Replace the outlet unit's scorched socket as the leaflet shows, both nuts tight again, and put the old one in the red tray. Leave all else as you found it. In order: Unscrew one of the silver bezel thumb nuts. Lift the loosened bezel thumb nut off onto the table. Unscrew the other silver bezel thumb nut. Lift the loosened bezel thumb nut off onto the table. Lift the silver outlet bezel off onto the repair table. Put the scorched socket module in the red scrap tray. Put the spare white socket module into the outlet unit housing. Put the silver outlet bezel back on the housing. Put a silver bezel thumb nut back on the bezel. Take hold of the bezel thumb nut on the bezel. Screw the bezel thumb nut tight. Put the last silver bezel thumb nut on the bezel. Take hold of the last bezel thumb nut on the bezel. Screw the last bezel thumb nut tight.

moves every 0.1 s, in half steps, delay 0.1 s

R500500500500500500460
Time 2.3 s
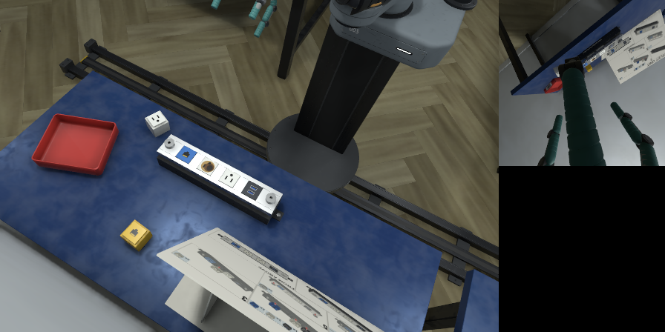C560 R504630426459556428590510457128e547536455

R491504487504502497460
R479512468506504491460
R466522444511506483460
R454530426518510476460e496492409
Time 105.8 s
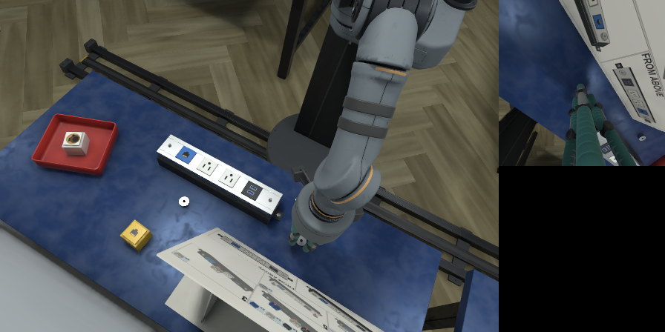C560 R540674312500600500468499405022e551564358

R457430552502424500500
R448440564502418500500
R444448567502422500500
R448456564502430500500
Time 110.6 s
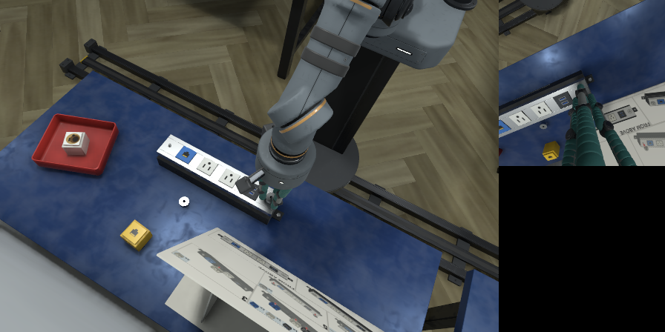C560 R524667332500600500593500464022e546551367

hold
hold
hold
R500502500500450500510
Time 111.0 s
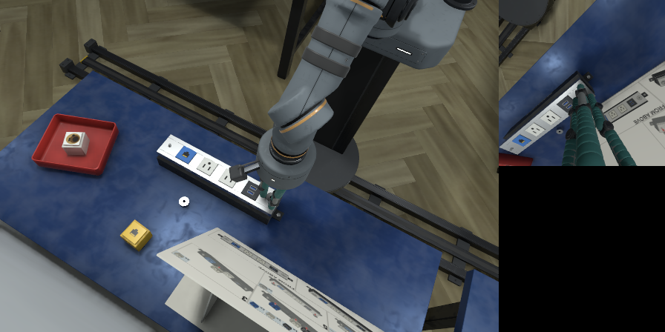C560 R524667332500600500589500454022e546551367

R500502500500400500509
R500500500500382500500
R500498500500380500500
R500500500500380500500
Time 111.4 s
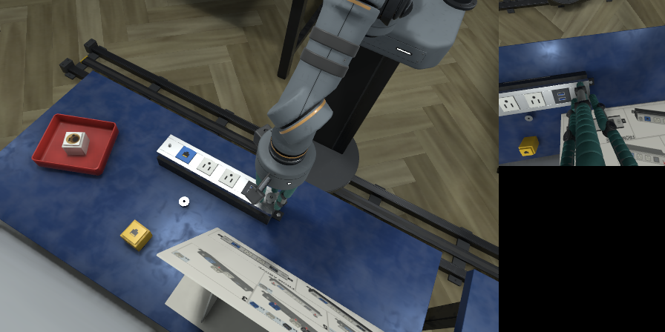C560 R524667332500600500594500533031e545551368

R500500498498382500500
R500500498498382500500
R500500500500382500500
R500500500500382502500
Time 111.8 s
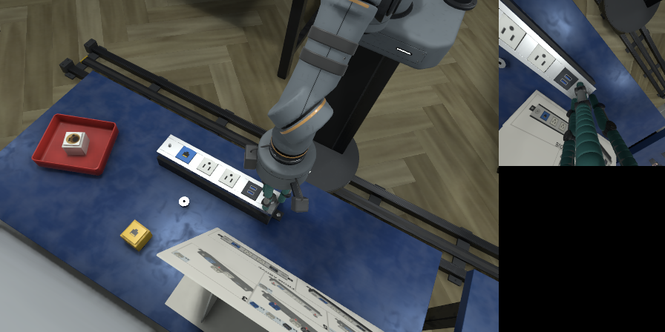C560 R524667332500600500533500594031e543551368

R500500500500382500500
R500500500500382500500
R498500500500384500500
R500500500500382500500
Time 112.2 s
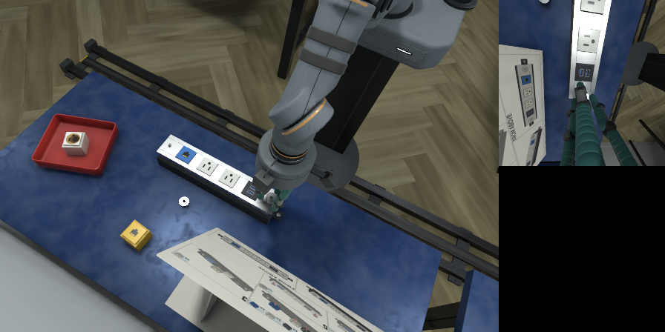C560 R524667332500600500447500585031e542552370

R500500500500382500500
R500500500500382500500
R500500500500382500500
R500500500500382500500
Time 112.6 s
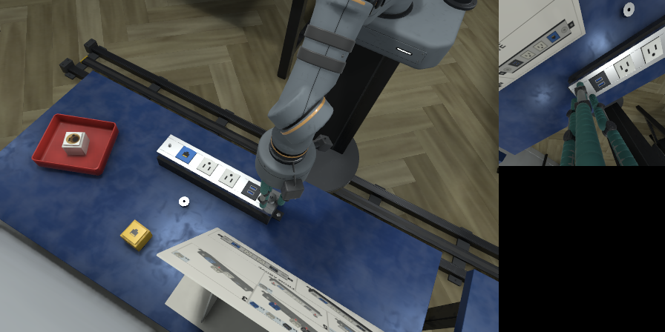C560 R524667332500600500401500511031e541552371

R500500500500384502500
R500500500500382502500
R502500500500382500500
R500500500500382500500
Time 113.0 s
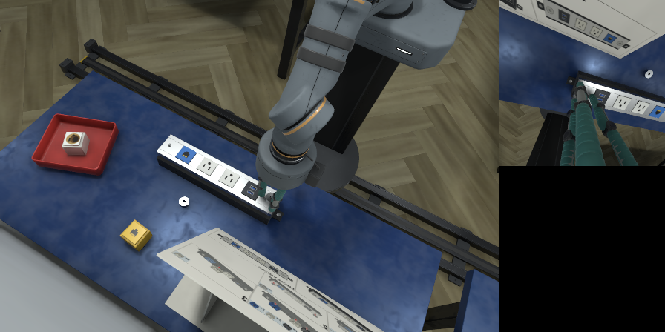C560 R524667332500600500429500430031e540553372

R498500500500382502500
R500500500500382502500
R500500500500400500486
R500500500500482500500
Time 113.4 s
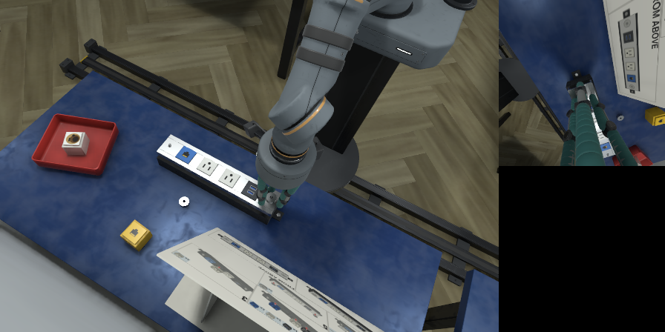C560 R524667332500600500498500400031e540553373

R500500500500570500500
R500500500500612500500
R500500500500618498500e498502498
R500500500500618498500
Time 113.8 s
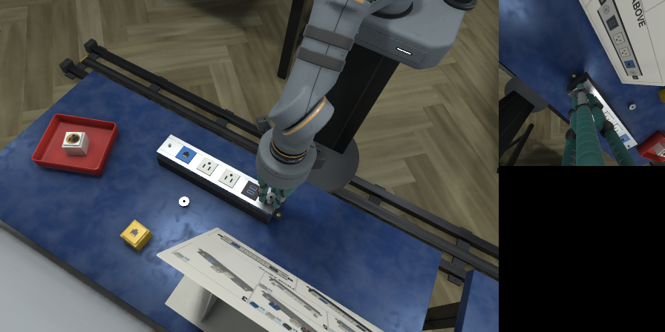C560 R524667332500600500441500419023e540553373

R500500500500618498500
R500500500500618498500
R500500500500618498500
R500500500500618498500
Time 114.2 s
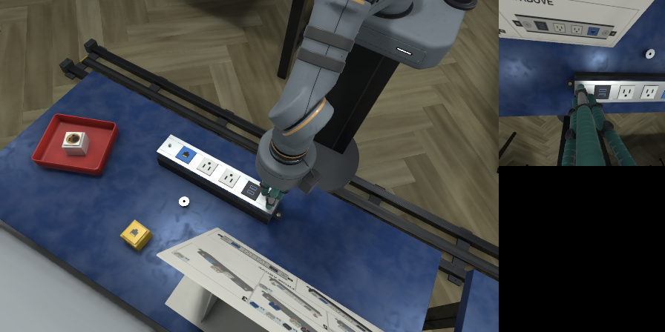C560 R524667332500600500400500495023e541553371

R500500500500618498500
R500500500500618498500
R500500500500618500500
R500500500500618500500
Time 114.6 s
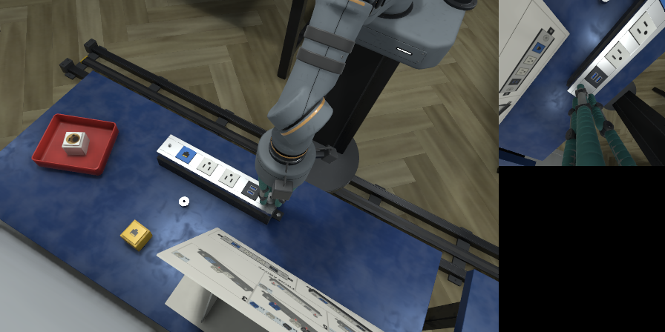C560 R524667332500600500434500575023e542552370

R500500500500618500500
R500500500500618500500
R500500500498618498500
R500500500498618498500
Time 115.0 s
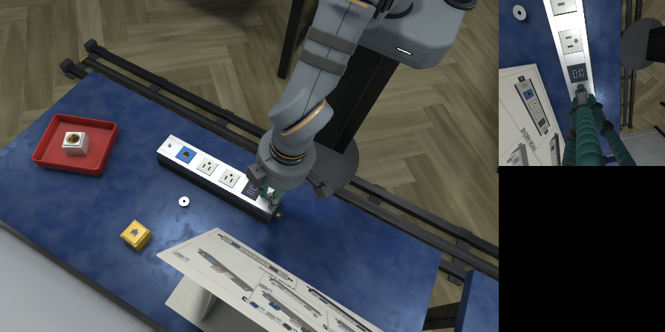C560 R524667332500600500517500598023e543551369

R500500500500618500500
R500502500502618500500
R500502500500618498500
R500500500500618500500
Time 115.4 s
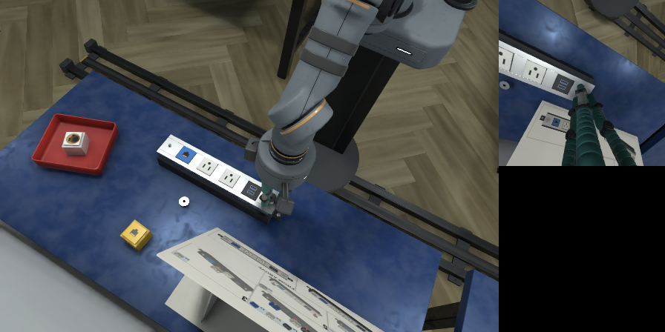C560 R524668332500600500588500548023e544551368

R500500500500618500500
R500500500500618500500e502500500
R500500500500610498500
R500500500500568498500
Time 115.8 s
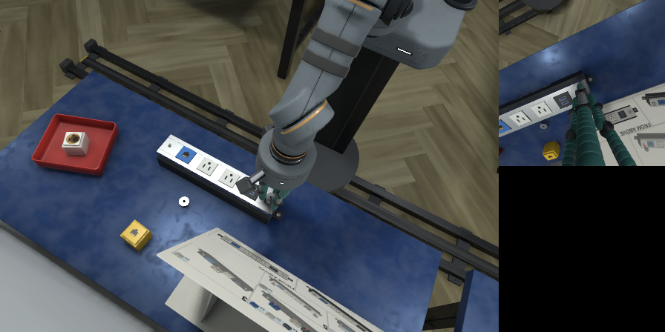C560 R524668332500600500596500473023e545551367

R500500500500524500500
hold
hold
R500500500500450500510
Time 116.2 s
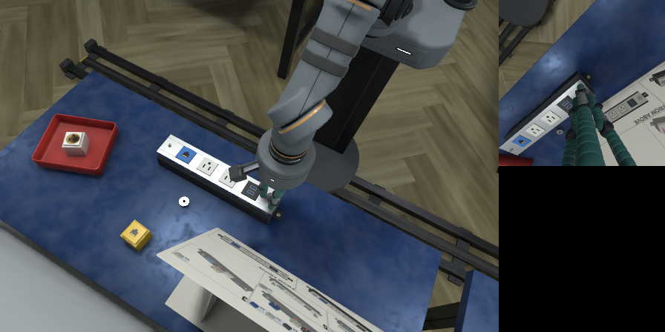C560 R524668332500600500589500454022e545551367

R500500500500400502508
R500500500500382502500
R500500500500382500500
R500500500500382500500
